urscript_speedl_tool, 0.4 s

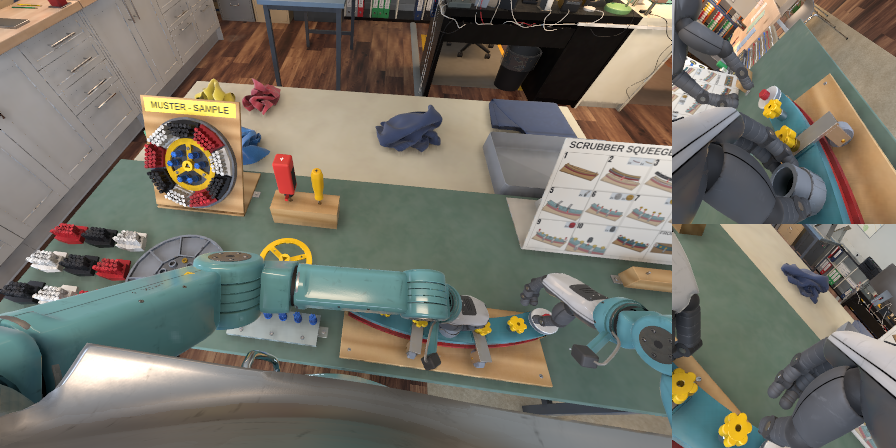R 387 536 175, 0 100 0, -4 0 100, 18, tips 15 30 124, 24 64 126, 6 63 125. L 242 588 161, 4 100 6, -99 5 -13, 27, tips 15 -26 124, 24 -67 125, 7 -69 125. Base. Camera 681, 0 82 58, 100 0 0

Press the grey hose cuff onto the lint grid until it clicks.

speedl(in_tool([0.000, 0.000, 0.000, 0.00, 0.00, 0.00]), a=5) # right
rq_move(206) # right
set_thumb([0.000, 0.000, 0.000]) # right
set_index([0.000, 0.000, 0.000]) # right
set_middle([0.000, 0.000, 0.000]) # right
speedl(in_tool([0.001, 0.000, 0.024, 0.00, 0.00, 0.00]), a=5) # left
rq_move(223) # left
set_thumb([0.002, -0.009, -0.006]) # left
set_index([0.001, 0.001, -0.001]) # left
set_middle([-0.001, -0.001, 0.002]) # left
set_base([0.000, 0.000, 0.000])
